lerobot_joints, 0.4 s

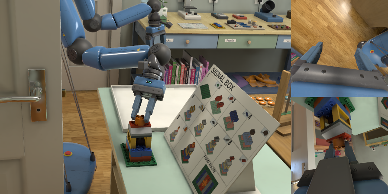R joints 26 21 85 -47 -94 -108, 465 -581 140, -21 -71 -67, 96 -28 0, 31. L joints 17 13 99 2 -104 120, 520 343 80, 14 0 -99, -68 -73 -10, 94. Torso joints 657. Base. Camera 470 -1627 673, 0 91 -41, 100 3 7
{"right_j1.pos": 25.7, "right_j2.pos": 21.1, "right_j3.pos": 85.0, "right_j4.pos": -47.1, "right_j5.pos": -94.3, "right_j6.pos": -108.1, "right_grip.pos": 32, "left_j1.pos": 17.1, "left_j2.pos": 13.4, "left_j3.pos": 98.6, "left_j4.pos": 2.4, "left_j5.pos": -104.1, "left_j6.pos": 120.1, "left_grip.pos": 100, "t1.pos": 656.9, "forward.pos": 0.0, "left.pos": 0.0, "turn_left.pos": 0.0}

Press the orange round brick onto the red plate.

{"right_j1.pos": 25.7, "right_j2.pos": 21.1, "right_j3.pos": 85.2, "right_j4.pos": -47.0, "right_j5.pos": -94.6, "right_j6.pos": -108.5, "right_grip.pos": 52, "left_j1.pos": 17.1, "left_j2.pos": 13.4, "left_j3.pos": 98.7, "left_j4.pos": 2.3, "left_j5.pos": -104.2, "left_j6.pos": 120.2, "left_grip.pos": 100, "t1.pos": 656.8, "forward.pos": 0.0, "left.pos": 0.0, "turn_left.pos": 0.0}
